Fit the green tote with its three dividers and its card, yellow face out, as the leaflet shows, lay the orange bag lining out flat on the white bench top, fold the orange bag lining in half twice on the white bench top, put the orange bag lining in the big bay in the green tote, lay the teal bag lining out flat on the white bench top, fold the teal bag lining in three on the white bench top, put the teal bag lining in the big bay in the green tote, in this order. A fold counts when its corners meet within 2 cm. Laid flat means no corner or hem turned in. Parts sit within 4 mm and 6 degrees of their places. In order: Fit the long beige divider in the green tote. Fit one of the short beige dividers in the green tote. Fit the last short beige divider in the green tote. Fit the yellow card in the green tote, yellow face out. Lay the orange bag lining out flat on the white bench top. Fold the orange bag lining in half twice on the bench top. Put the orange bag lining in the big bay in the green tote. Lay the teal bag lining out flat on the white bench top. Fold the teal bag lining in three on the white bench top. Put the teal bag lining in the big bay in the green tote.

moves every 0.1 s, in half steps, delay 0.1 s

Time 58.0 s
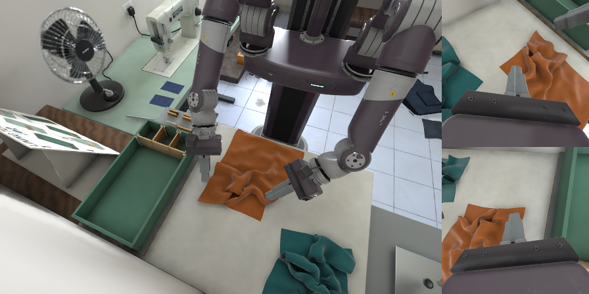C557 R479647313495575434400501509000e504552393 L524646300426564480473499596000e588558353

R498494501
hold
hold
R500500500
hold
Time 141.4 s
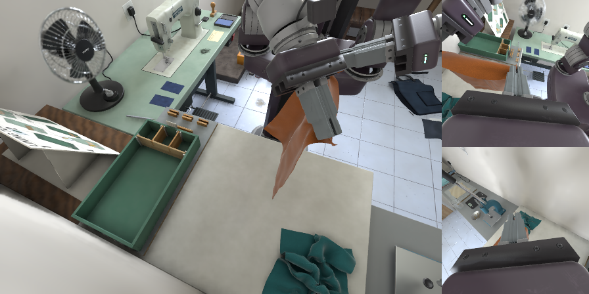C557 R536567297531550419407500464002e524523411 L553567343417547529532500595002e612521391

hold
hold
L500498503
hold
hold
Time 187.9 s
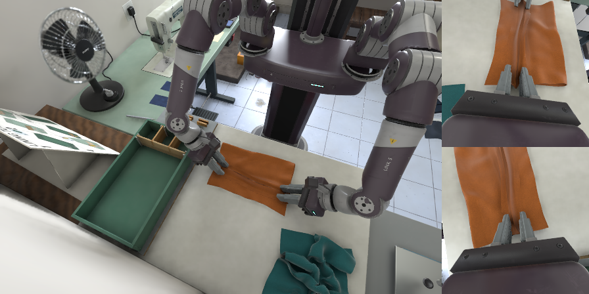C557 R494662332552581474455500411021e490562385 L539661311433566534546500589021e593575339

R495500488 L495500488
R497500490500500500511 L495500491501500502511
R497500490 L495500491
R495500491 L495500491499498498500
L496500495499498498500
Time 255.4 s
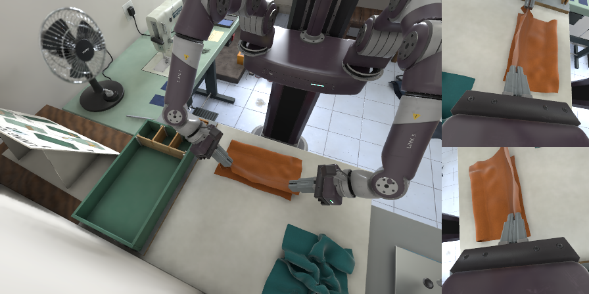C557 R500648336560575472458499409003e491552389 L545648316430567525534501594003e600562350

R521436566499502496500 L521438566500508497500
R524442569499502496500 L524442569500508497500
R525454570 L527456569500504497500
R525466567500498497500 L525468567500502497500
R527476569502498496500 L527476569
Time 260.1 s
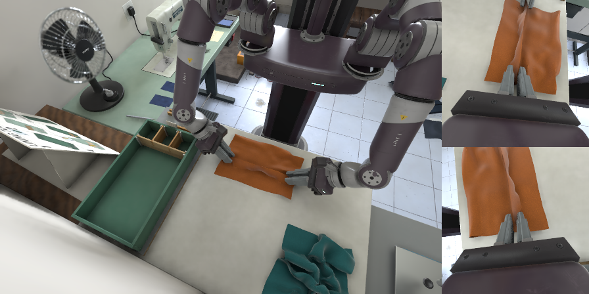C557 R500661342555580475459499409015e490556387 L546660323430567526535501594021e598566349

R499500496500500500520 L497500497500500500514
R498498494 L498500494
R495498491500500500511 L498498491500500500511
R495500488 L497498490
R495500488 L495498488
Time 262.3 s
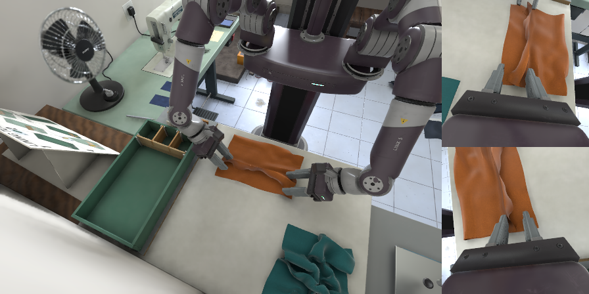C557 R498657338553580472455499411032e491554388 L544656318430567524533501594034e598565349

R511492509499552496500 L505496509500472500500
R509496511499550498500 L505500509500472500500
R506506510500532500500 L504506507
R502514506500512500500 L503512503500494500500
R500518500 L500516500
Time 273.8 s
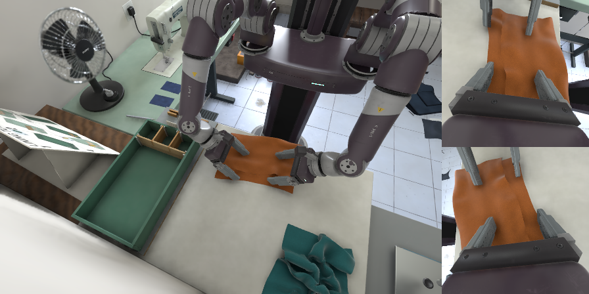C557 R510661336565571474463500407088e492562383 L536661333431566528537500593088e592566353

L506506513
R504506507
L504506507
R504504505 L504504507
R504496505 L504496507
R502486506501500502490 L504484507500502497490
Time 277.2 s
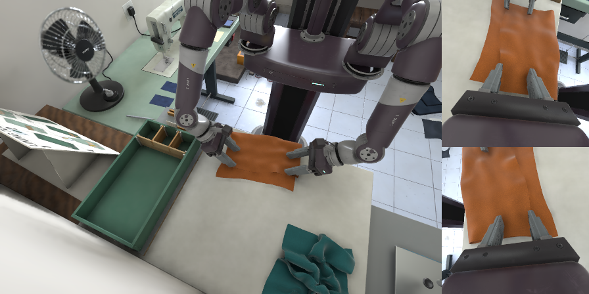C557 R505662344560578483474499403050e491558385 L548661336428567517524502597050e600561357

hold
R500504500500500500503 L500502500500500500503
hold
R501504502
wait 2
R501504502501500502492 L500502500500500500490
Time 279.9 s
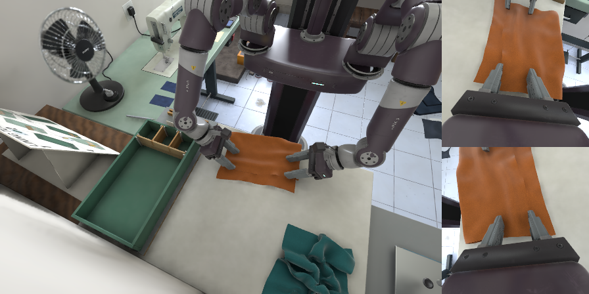C557 R504662341560578483474499403052e491560384 L547661333428567517524501597052e599562355

R500504497
hold
hold
R500504500501500502500 L500504500502500499500
R502504499503500500500
L499504498502500499500
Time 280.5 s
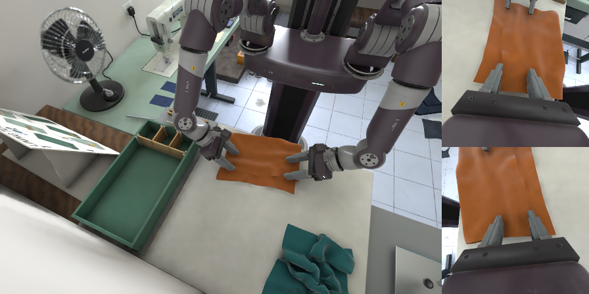C557 R504662341560579484474500403052e491560384 L547661332428567518524500597052e599563355

hold
L500504500
hold
R500504500500500500490 L500504500502500499490
R500504497502500499490 L499504496502500499490
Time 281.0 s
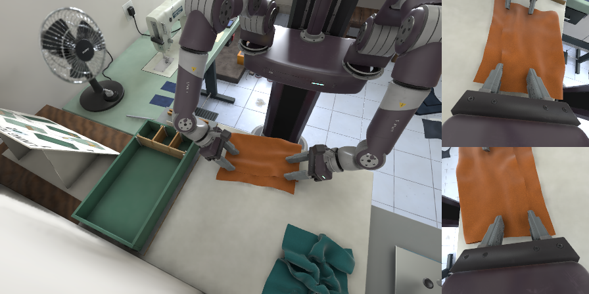C557 R504662341560579484474500403042e491561384 L547661332428567518524500597042e599563355

R500504494503500500492 L498504494502500499492
R499504490 L498504491
R499504490500502500490 L498504491502500499490
R499504490 L498504491502500499492
R498504491500500500493 L498504491500500497490
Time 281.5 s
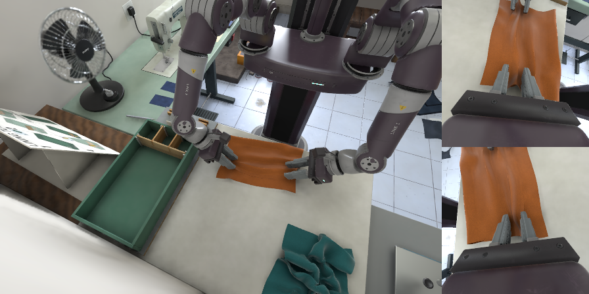C557 R503662338560578484474501403024e491562383 L546661330428567519525499597026e599564353

R498504491 L498504491
R498504491 L498504491500500500497
hold
hold
hold
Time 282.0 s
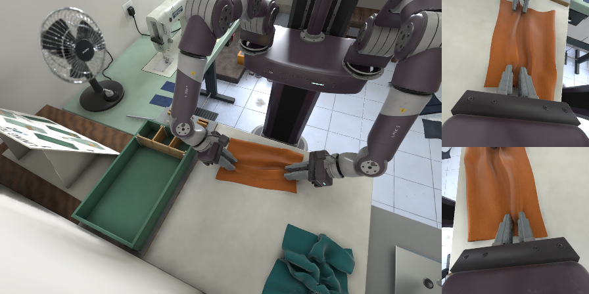C557 R503662337560578485474501403017e491563382 L546661328428566519525499597017e599564352

hold
R502502499498500501495 L498502501496500498495
R502498499497500503492 L498498501494500500492
R501496502497500503495 L500494503
R503494503 L501492502500500500495
R503494503499502498495
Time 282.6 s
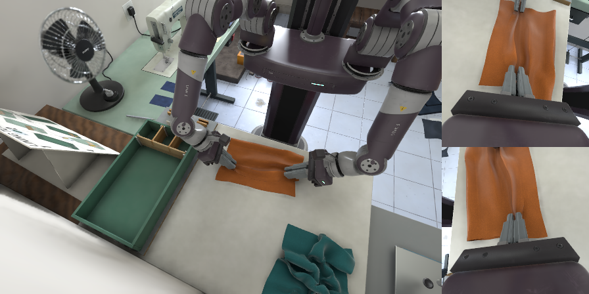C557 R503661336559579483475499403005e491561383 L546660328428567518525501597006e599563353

R501494502 L501496502
R501496502500500500500 L503496503
R500496503
hold
hold
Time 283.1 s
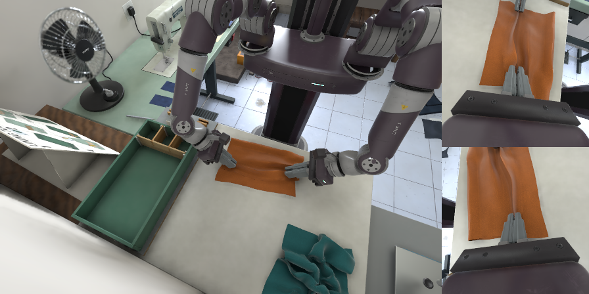C557 R503660337559579483474499403002e491561383 L546659328428567518525501597006e599563354

hold
hold
hold
hold
R502480499 L500482500
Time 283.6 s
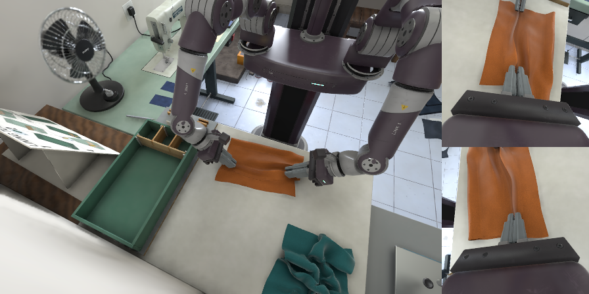C557 R503660337559579483474499403002e491561383 L546660328428567518525501597006e599563353

R500464497 L499466498
R502454499503500500500 L499458498
R500458500 L500462500502500499500
R500474500 L500474500
R500490500
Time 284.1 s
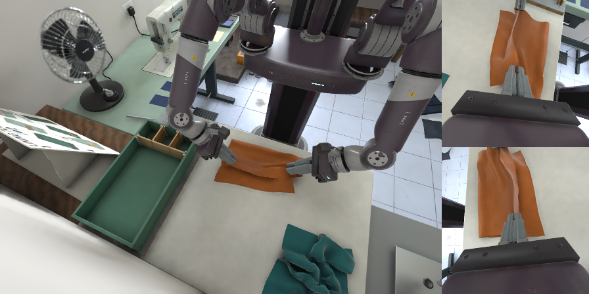C557 R502651336559579484474500403002e493555385 L546651327428567518524500597006e600556356

hold
hold
hold
L501498502
hold
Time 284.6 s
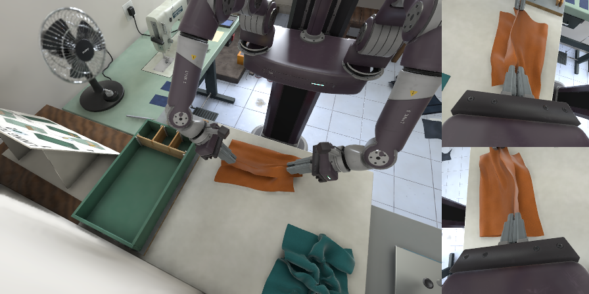C557 R502651336559579484474500403002e493555385 L546651327428567518525500597006e600557356

hold
hold
hold
hold
hold
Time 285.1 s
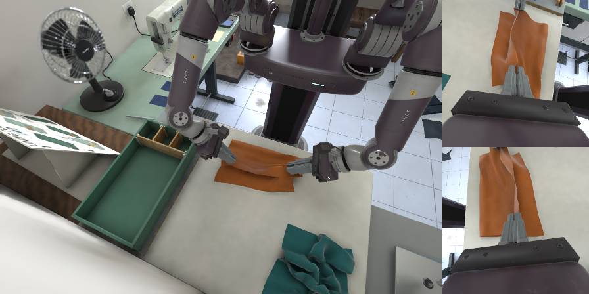C557 R502651336559579484474500403002e493555385 L546651327428567518524500597006e600557356

hold
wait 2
L501498502500500500536
hold
L500500500
hold
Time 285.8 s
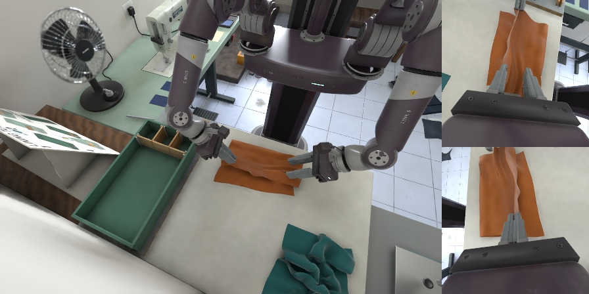C557 R502651336559579484474500403002e493555385 L546651327428567518525500597042e600557356

hold
R501498502
hold
L501500502
R503496503
R506486510499500496500 L503496500
R511472517499502493500 L506492500
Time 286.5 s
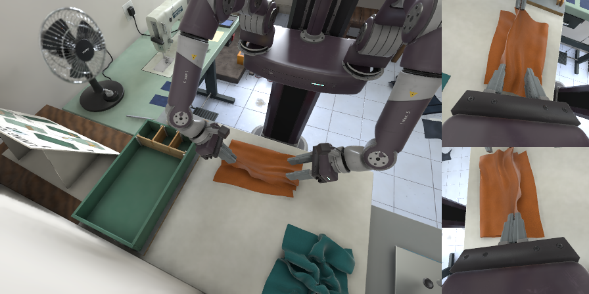C557 R503650336560578484474500403002e493554386 L546651327428567518525500597042e600557356

R514464522498504491500 L508490501
R515462527498502491500 L510488499
R513462525497502490500 L510488499
R515464524497502490500 L510490499
R511476517499502493500
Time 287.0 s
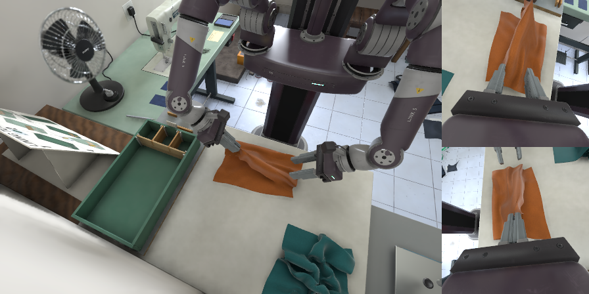C557 R506641342566573480471499404002e494547391 L548649326428567518525500597042e601555356

L503496500
hold
hold
hold
L488504492500504500497
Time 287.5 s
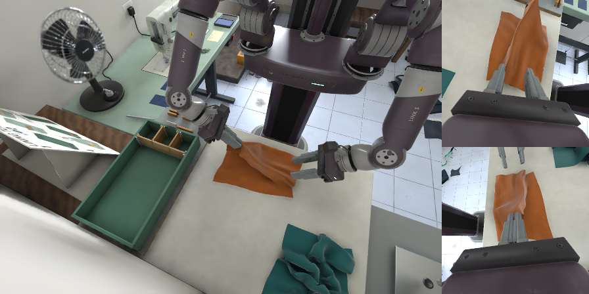C557 R507640343567572480471500404002e494546392 L548649326428567518525500597042e601555356

L476512481500510500500
L472516476501514502500
L475518479500512503500
L484522487498506501500
R501496504 L493526495
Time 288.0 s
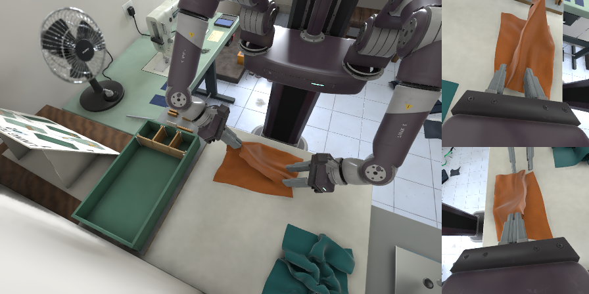C557 R507640343567572480471500404002e494546392 L542653321430567525534499594039e597563350

L500530500
L501530502
L501518502
hold
hold
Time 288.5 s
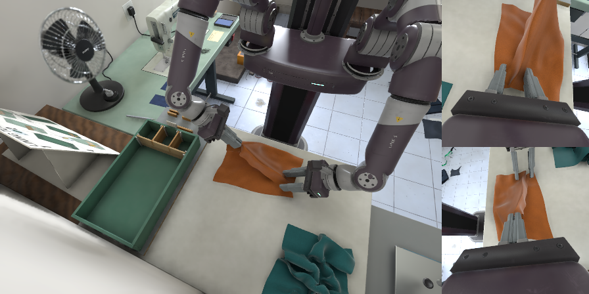C557 R507640343567572480471500404002e494546392 L542659321430567525533500594039e597567348

R501498502
hold
L501500502500502500489
hold
L501498502501500502491
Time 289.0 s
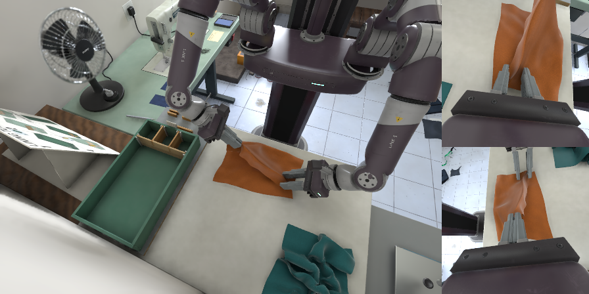C557 R507640343567572480471500404002e494546392 L542659321430567525534500594028e596567348

hold
L501498502500500500490
hold
L500498503498500501495
L498496501
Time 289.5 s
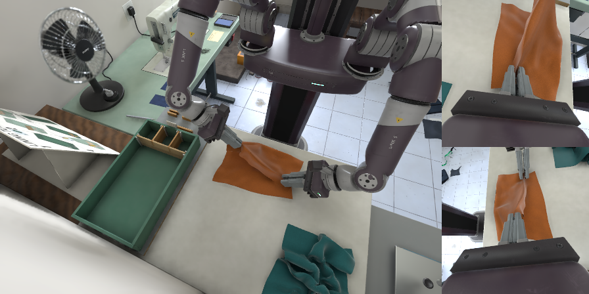C557 R507640343567572480471500404002e494546392 L542659321429566525534500594002e597567348

L500496500499500498500
L501496502
L501496502
hold
hold
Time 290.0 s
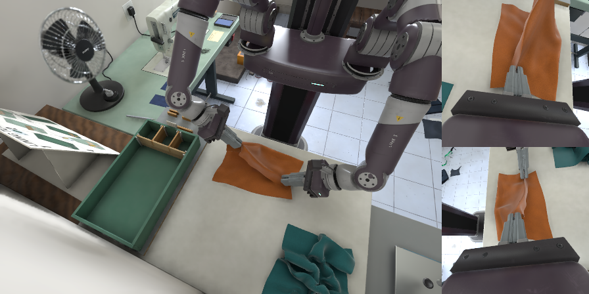C557 R507640343567572480471500404002e494546392 L542659321430567525534500594002e596567348

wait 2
R500496506500502500500 L505476509
R498496510500504500500 L511454517
R497492515500506500500 L514442522
R498490520500506500500 L516444526
R502488527500506500500 L521442534
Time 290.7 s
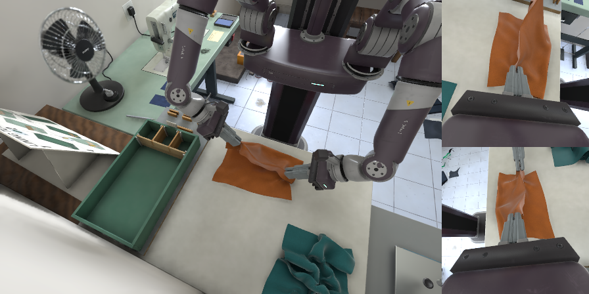C557 R506639345566572477467500405002e494544395 L544648325430567525534501594002e599557354

R507484536500506500500 L526440543502502499500
R513480544500506500500 L528442552500504497500
R516478550500506500500 L530446558
R518480553 L529456559500502497500
R521480556 L526468559500502497500
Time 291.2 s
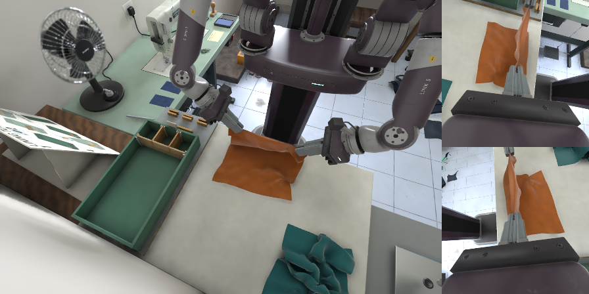C557 R509634357564572473462499407002e496536403 L552635338431568525534501594002e604543367

R523480559 L525476558
R524480556 L524480556500502497500
R515488537 L517488538
hold
R501500502 L501498502
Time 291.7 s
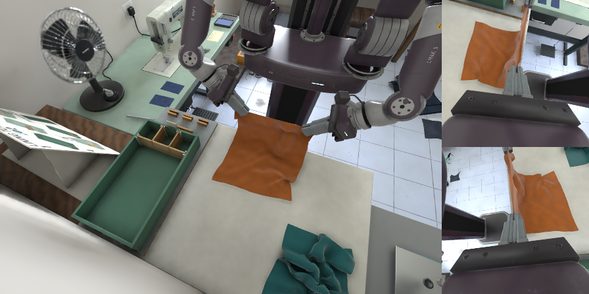C557 R514631367564572474463499407002e500531410 L556631349433569525535500594002e607538376

hold
hold
hold
hold
L503498503
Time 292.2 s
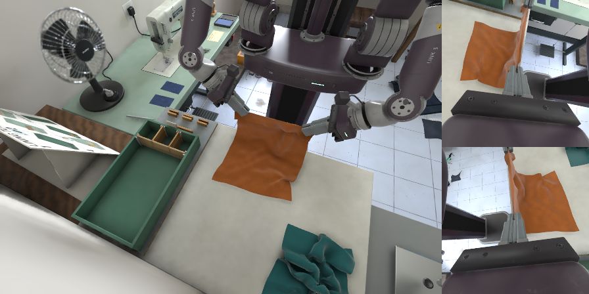C557 R514631367565572474463500407002e500531410 L556631348433569525535500594002e607538376

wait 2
L501498502
hold
R494476490500502500500 L495476488
R482438466500506497500e506492508 L485438463500500503500e496474495
R473410447499508496500e516480516 L475410445
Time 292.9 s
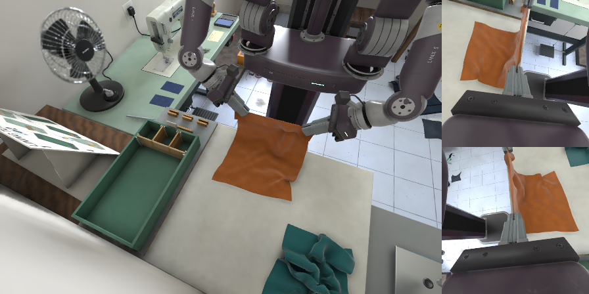C557 R513628365565572473462500408002e501529411 L555627346433569525535500594002e606535376

R470402439497508497500e512480511 L471404438e496484495
R467404436496510495500e507490505 L470406436503498503500e494486487
R466408432496510493500e495496494 L469410432502496506500e496492485
R464412426495510491500e494502492 L465414425501496507500e489500465
R461416420495510491500e482512476 L464418420501496507500e492502475
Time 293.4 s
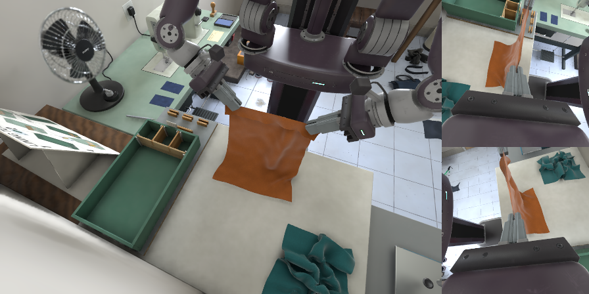C557 R504604348565568468455501411002e502527411 L547603329430567525534500594002e604532372

R460422419494510492500 L462424417502494509500
R460426419494510492500 L463428416502494509500
R463438422495510494500 L464438420502492506500
R465452427496510495500 L467452426501492504500
R465462430496510495500 L468462428500492506500
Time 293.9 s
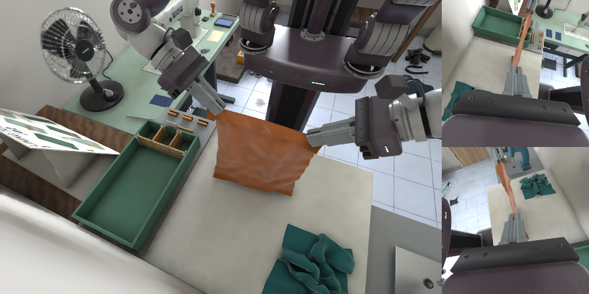C557 R494585327566564460448501414002e496534402 L537585308426563524530499595002e600538358

R465466430495508497500 L468468428500490506500
R473476447496506498500 L476476444
R488488473 L490488472500496503500
hold
hold
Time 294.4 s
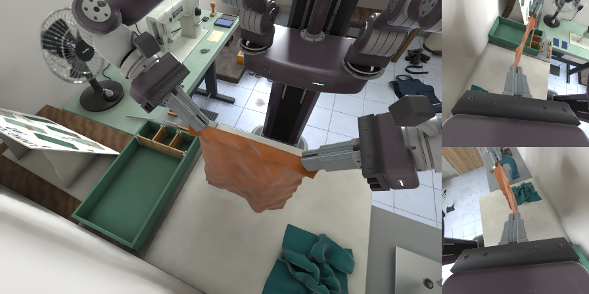C557 R487580314566561456445500417002e491542394 L531580295424562521526499597002e597545349

hold
R498500501
R497500500
hold
hold
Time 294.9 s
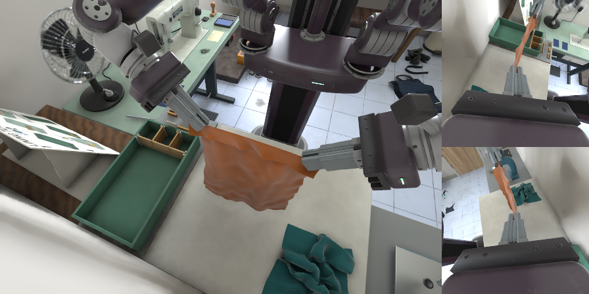C557 R487580314566561456444500417002e491542394 L531579295424561520526500597002e597545349

hold
hold
hold
hold
hold
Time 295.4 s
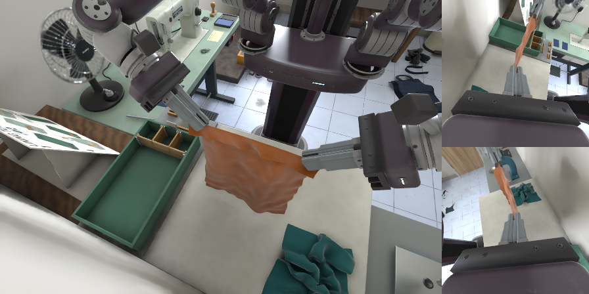C557 R487580314566561456444500417002e491542394 L531579295424561520526500597002e597545349

hold
hold
hold
hold
hold
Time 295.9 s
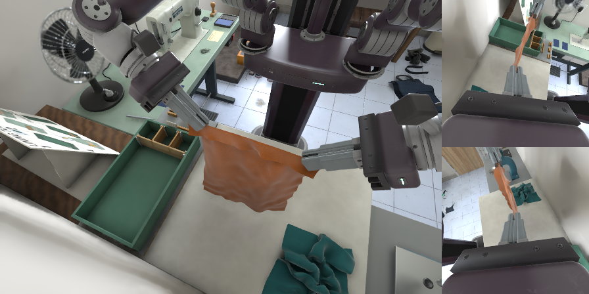C557 R487580314566561456444500417002e491542394 L531579295424561520526500597002e597545349

hold
hold
hold
hold
hold
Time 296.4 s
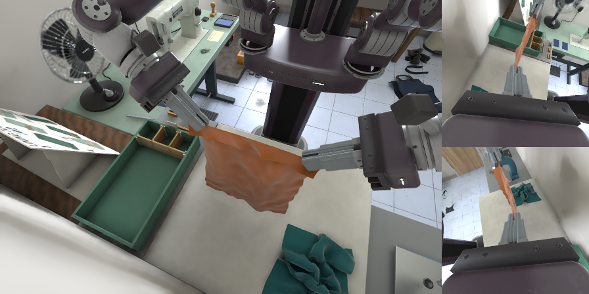C557 R487580314566561456444500417002e491542394 L531579295424561520526500597002e597545349

hold
hold
hold
hold
hold
